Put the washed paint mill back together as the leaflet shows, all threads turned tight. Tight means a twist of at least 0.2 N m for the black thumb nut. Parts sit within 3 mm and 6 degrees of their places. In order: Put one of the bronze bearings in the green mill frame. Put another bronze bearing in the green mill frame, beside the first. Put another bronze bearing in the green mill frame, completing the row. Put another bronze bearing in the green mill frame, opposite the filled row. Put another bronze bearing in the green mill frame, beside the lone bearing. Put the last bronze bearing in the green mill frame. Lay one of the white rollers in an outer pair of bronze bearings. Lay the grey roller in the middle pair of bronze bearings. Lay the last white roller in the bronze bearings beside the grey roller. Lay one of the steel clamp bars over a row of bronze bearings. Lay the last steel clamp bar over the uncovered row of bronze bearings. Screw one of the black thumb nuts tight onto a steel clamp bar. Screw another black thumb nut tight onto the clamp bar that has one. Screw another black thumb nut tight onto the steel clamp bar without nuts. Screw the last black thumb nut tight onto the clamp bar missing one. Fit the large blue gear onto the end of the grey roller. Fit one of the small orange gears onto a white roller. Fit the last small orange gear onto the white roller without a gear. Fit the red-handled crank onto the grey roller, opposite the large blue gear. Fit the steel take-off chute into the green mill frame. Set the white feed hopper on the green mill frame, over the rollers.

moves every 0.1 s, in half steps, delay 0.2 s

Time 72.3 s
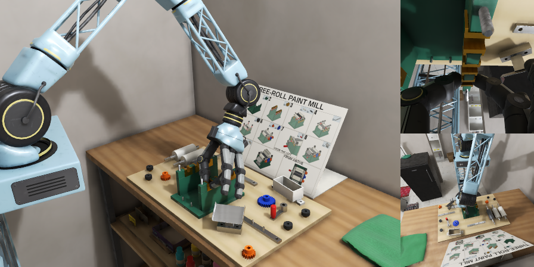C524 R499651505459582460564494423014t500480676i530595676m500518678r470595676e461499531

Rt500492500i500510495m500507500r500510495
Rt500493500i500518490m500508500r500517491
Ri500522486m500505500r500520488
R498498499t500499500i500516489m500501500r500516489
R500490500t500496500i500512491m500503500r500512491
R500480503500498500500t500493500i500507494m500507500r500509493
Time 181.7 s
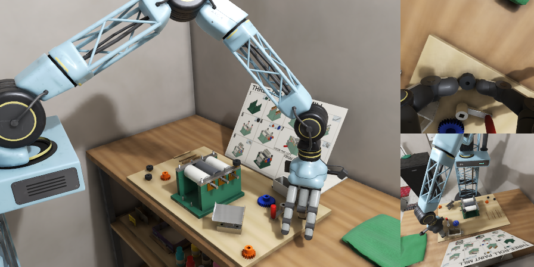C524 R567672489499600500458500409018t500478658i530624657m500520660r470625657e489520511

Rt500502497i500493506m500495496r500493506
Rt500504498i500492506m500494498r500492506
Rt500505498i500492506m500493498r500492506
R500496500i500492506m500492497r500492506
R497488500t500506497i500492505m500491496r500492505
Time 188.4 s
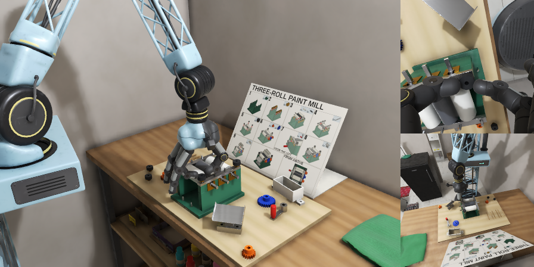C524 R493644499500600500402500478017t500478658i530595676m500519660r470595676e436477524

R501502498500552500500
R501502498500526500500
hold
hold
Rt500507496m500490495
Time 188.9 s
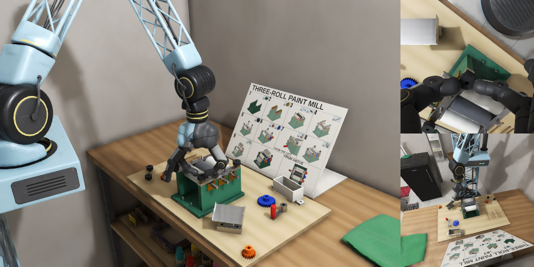C524 R493644499500600501407500536017t500478658i530595676m500519660r470595676e434481532

Rt500503498m500495498
Rt500499500m500500501
Rm500501500
hold
Rt500498500m500502500
Rt500497500m500503500
Rt500496500m500504500
Ri500507497m500503500r500507497
Ri500516491r500518490
Ri500517490r500520488
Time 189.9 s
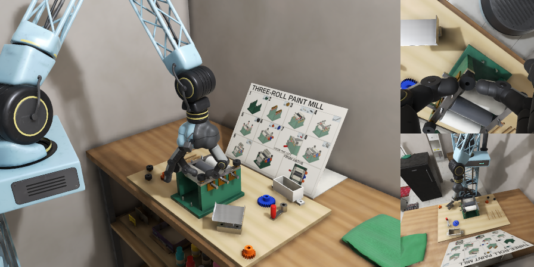C524 R493644499500600500407500536025t500474658i530596676m500523660r470596676e434481533

R500500500500488500500t500501500i500516490r500518488
R500500500499470502500t500501500i500513491r500513491
R501500498499444502500i500511491r500509493
R502500501500418503500i500507494r500505496
R502500501500402503500i500505496
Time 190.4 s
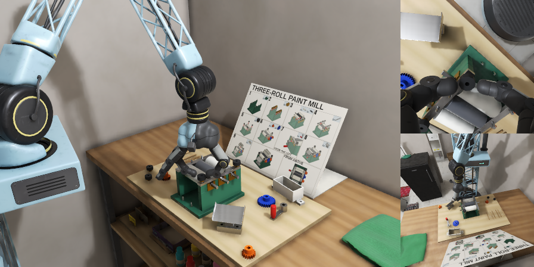C524 R493644499499600500401499513026t500475658i530620661m500524660r470622659e435480530

R502500501499398502500r500501499
R500498500499396502500
R500498500499394502500
R500500500499392502500r500503497
R499500502498390503500
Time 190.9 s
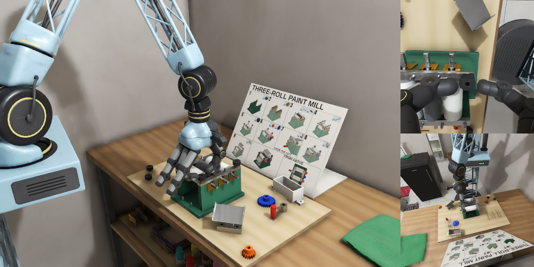C524 R493644499498600498426497432026t500475658i530625657m500524660r470622659e438476520

R499500502497388500500
R500500500498386499500
R500498500500386500500
R498500499499386502500
R498500499500388500500
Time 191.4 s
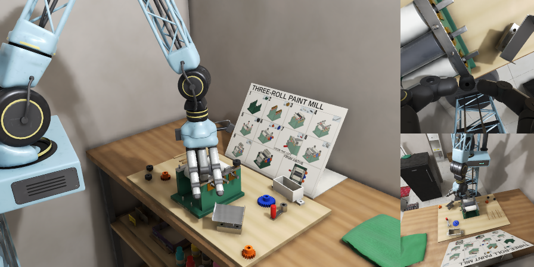C524 R493644499501600495525495403026t500475658i530625657m500524660r470622659e441472509

R498500499500388500500
R500498497500388500500
R500500500502390501500
R500500500502392501500
R500500497502394501500
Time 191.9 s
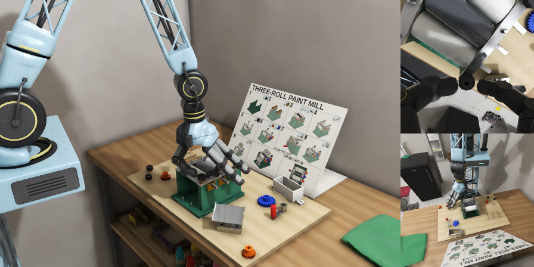C524 R493644499505600498597495477026t500475658i530625657m500524660r470622659e445469494

R500500497500396500500
R500500497500396500500
R500500500502394501500
R501500498502394501500
R501502498502394501500
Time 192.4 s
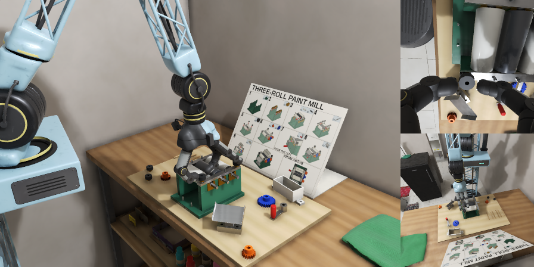C524 R493644499504600503570495571026t500475658i530625657m500524660r470622659e450468478

R500502500500392500500
R501500498500392500500
R500500500499392502500
R500500500502392501500e527524431
R500502500502394501500
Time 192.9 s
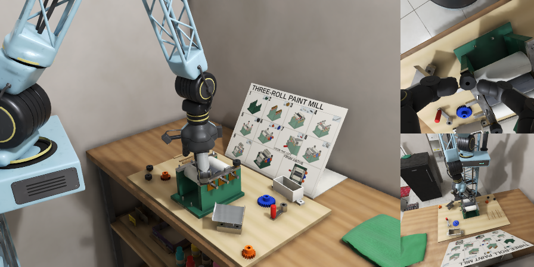C524 R493644499498600504465495594026t500475658i530625657m500524660r470622659e458472458

R501500498500396500500
R502500501500396500500
R500502503500398500500
R500502500500402500500
R499500502500420500500e518526461
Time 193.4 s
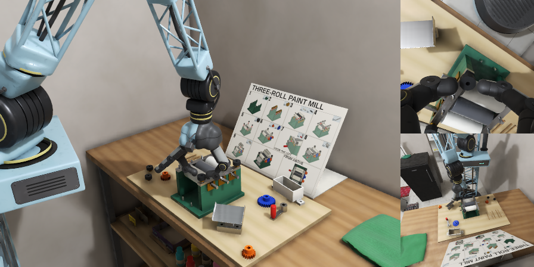C524 R493645499495600501402495520026t500475658i530625657m500524660r470622659e464479443

R499500502500444500500
R500500500500472500500
R500500500500492500500
hold
hold
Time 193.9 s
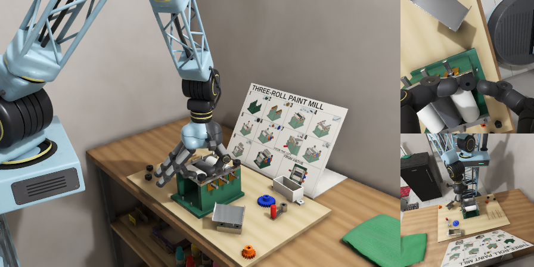C524 R493645499495600499403494475026t500475658i530625657m500524660r470622659e467483437

Rt500502502i500501499m500498501r500502499
hold
Rt500502502i500501499
Rt500502502m500498501r500502498
Rt500502502r500503497
Rt500502502m500498501
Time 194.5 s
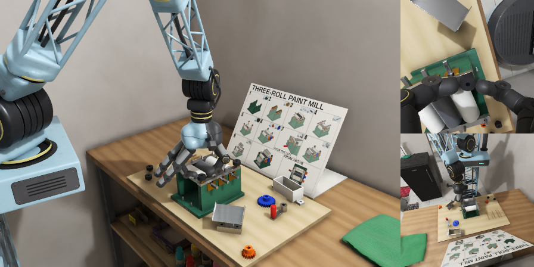C524 R493645499495600499403494475022t500477660i530625657m500522661r470624658e467483437

Rt500502502r500501499
Rt500502502
Rt500502502m500498501
Rt500502502
Rt500503501
Rt500504500m500498501
R498504499500502500500
R497504500500516500500
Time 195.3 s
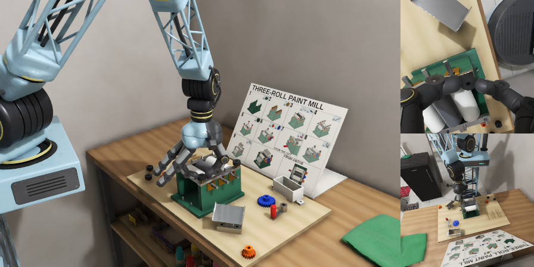C524 R493644499495600499403495475019t500479664i530625657m500522663r470626656e467483437

R497504500500534500500
R497504500500564500500
R497504500500590500500
R497504500502602501500t500500499
R497504500502606501500t500499499
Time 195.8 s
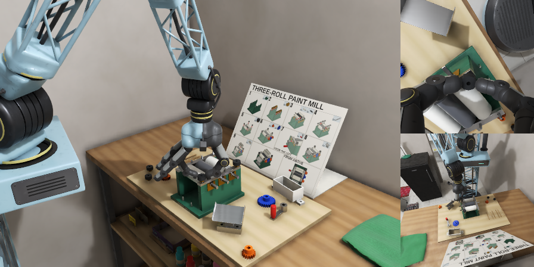C524 R493644499495600501402495521019t500480664i530625657m500522664r470626656e464479442

R497504500500608500500
R499504502500608500500
R502502501500608500500t500502499
R500502500500610500500t500504498
R500502500500610500500
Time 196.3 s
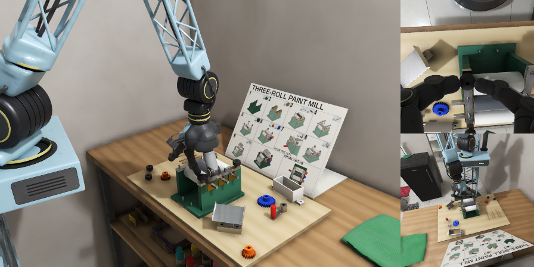C524 R493644499498600505465495594020t500478663i530625657m500521664r470626656e458473456

R502502501500610500500
R502502501500610500500
R500502503500610500500
R502502501500610500500
R502502501499610502500t500502501
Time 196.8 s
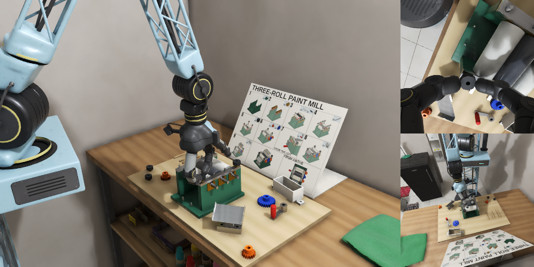C524 R493644499502600505555495583019t500479662i530625657m500521664r470626656e453469469

R502502501499610502500t500503500
R500502503498608499500t500503500
R502502504498610499500t500504500m500498500
R503502502498612499500t500505499
R503502502498614499500m500498500
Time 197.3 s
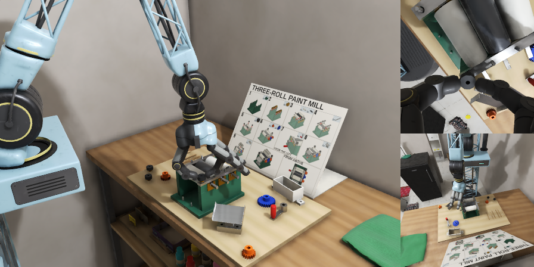C524 R492644499505600500600495496019t500479663i530625657m500522665r470626656e448468486

R503502502498614499500
R504504501500614500500
R504502501500616500500e490516556
R506502499499616502500
R504504498497614500500
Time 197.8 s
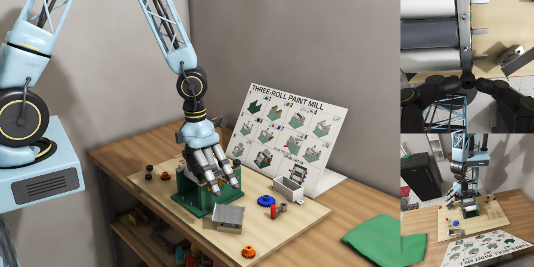C524 R492644499502600496544496410019t500479664i530625657m500522665r470626656e443470502

R504504498498614499500
R504502498498614499500
R502502497500612500500
R502504497500610500500
R501504496500608500500
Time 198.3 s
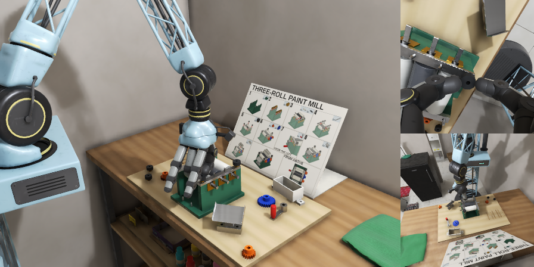C524 R493644500496600497433495426019t500479664i530625657m500522665r470626656e439476520

R500502497499608502500
R498504496499606502500t500501500
R498504496500592500500t500501499m500498500
R498502496500572500500
R500502497500544500500t500501499
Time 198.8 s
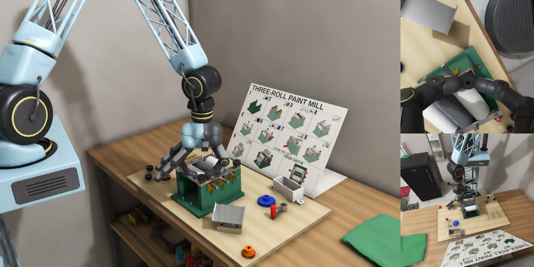C524 R493644499494600500400494506019t500479664i530625657m500522665r470626656e437481530

R498504499500518500500t500502499
R498502499t500503499m500498500
hold
Rt500501500
Ri500501499m500499500
Rt500499500i500501500m500499500
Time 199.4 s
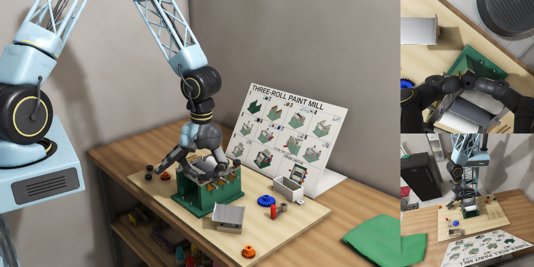C524 R493644499495600502406494533020t500479663i530625657m500522665r470626656e436483533

Rm500501500
Rt500499500
R500502500500490500500t500499500m500502500
R500502500500476500500t500498500m500502500
R499500502500448500500t500494499m500506499
R499500502500418500500t500493497m500504497
R500500500500400500500t500495495m500500496r500499501
R500500500500394500500t500500496m500497496
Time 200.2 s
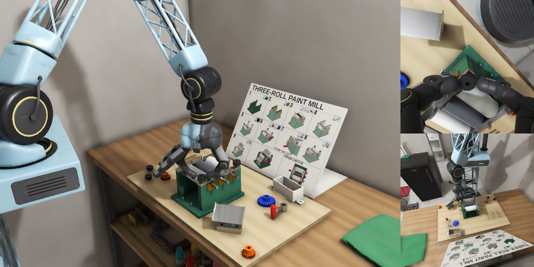C524 R493645499494600500400494504029t500474663i530625657m500526665r470626656e437481529

R500500500500392500500t500502498
R500498500500392500500
R500498500500392500500
R499500502500392500500m500499500
R499500502500392500500
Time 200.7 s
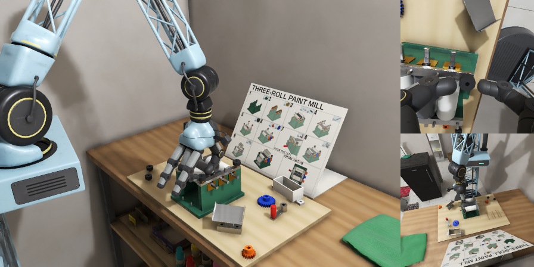C524 R493645499496600496445494417028t500473658i530625657m500525660r470625657e440475518

R500500500500390500500
R498498499500388500500t500501499
R498498499502386501500
R500500500502386501500
R501500498503388500500
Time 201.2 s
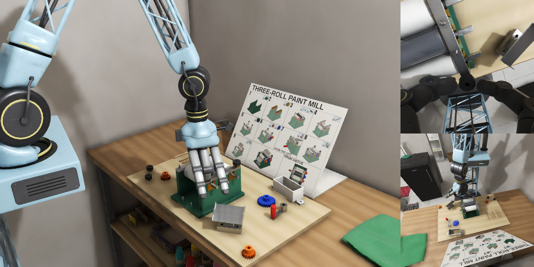C524 R493645499502600494546494411026t500474658i530625657m500524660r470625657e443471504

R498500499502388501500
R498498499500390500500
R500500500500392500500
R501500498502392501500
R500500497502392501500
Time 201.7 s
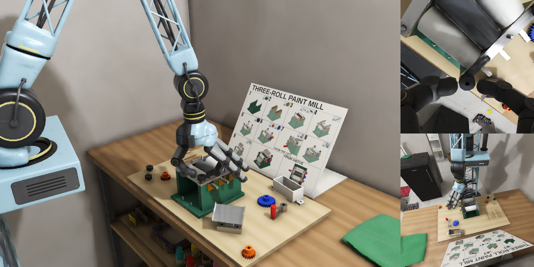C524 R493645500505600499600495499026t500474658i530625657m500524660r470625657e447468488

R500500497502392501500
R498500499502392501500
R501500498502392501500
R501500498502394501500
R501500498500394500500e527516431
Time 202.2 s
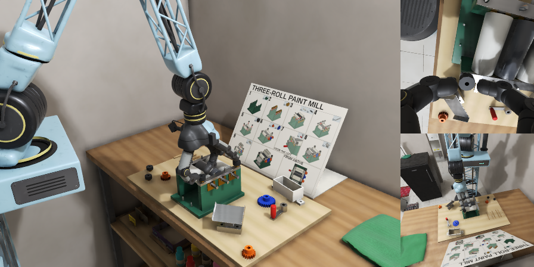C524 R493645499502600504551496586026t500474658i530625657m500524660r470625657e453469470

R503502500500392500500
R503502500502392501500
R500502500502392501500
R500500500500394500500
R500500500500396500500
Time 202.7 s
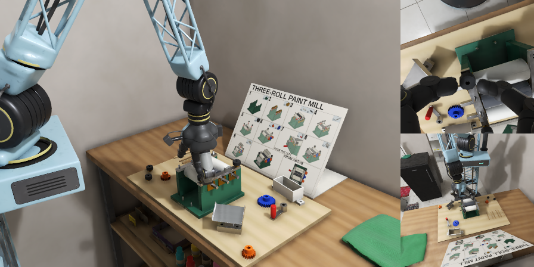C524 R493645499498600504461495592026t500474658i530625657m500524660r470625657e459473456

R500500503502396501500
R500500500502398501500
R500500500500402500500
R499502502500420500500
R499502502500444500500
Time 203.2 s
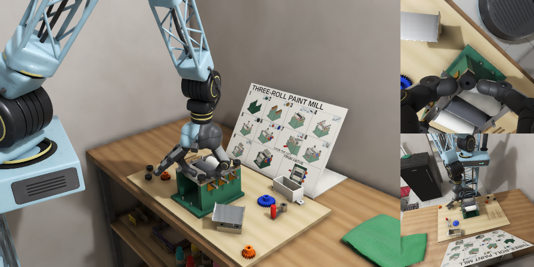C524 R493645499494600500400494507026t500474658i530625657m500524660r470625657e466482439

R500500500500472500500
R500498500500492500500
hold
hold
Rt500502502i500501499m500498501r500501499
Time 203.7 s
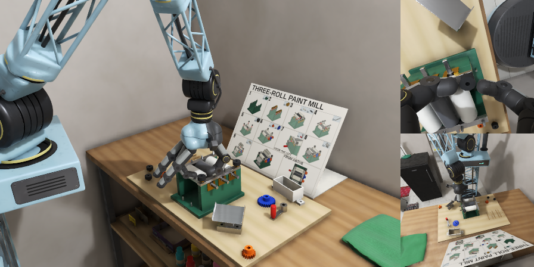C524 R493645499494600498404494471026t500474658i530625657m500524660r470625657e468484436

hold
Rt500502502
Rt500502502m500498501
Rt500502502
Rt500502502m500498501
Rt500503502
Rm500498501
R500502500t500502502
Rt500503501
Rm500498501
Rt500504500
R498502499500502500500t500504499
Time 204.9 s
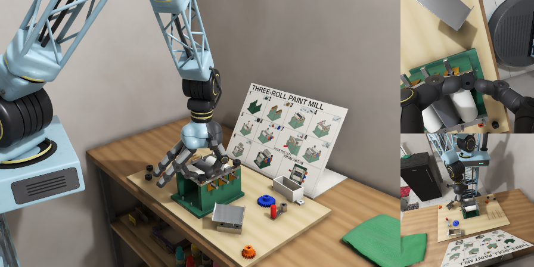C524 R493644499494600499404494472019t500479663i530626656m500521664r470626656e468484436

R498504499500514500500
R498504499500534500500
R498504499500566500500
R497504500500592500500
R498504499500604500500
R498504499500606500500
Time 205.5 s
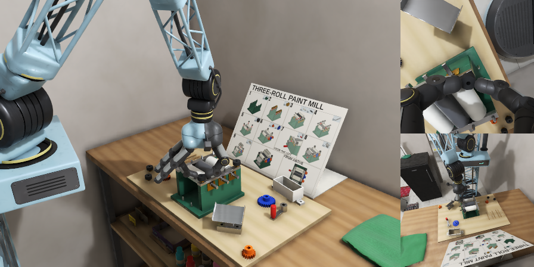C524 R493644499494600500400494498018t500480663i530626656m500521664r470626656e466481440

R497502500499606502500
R497502500499606502500
R499504502500608500500
R499504502500610500500
R499502502500610500500
